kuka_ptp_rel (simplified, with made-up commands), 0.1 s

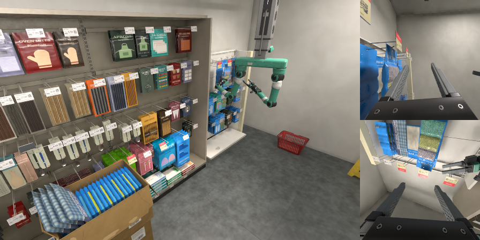R joints -57 -5 122 1 -7 -1, 249 186 1321, 51 78 36, -84 54 0, 80. L joints 83 8 114 -63 85 -57, 243 427 1365, 86 -27 44, -30 -95 0, 60. Torso joints 462. Base. Camera -2214 -439 1940, 74 51 -44, 56 -83 -3

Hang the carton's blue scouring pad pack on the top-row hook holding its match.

R: PTP_REL {A1 -0.01, A2 0.02, A3 -0.03, A4 -0.11, A5 0.01, A6 0.11}
L: PTP_REL {A1 -0.16, A2 1.81, A3 -1.22, A4 -0.82, A5 -0.51, A6 0.39}
L: GRIP(40.0)
